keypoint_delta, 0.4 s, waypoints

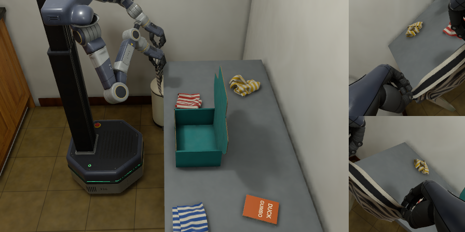R -96 1105 1545, 3 100 1, 99 -4 16, 0, tips 16 44 122, 21 58 124, 4 58 124, -13 54 122, -27 57 109. L -101 1106 1740, 3 100 -1, -99 3 11, 0, tips 16 -43 121, 21 -57 124, 4 -58 124, -12 -55 122, -28 -57 109. Base. Camera 2044, 0 69 72, 100 0 0

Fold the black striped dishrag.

R527521501500500499500500499t501506498i499495499m500499500r500500500l500501500 L527521501t500495498i500504499m500500500l500500500 B500500500
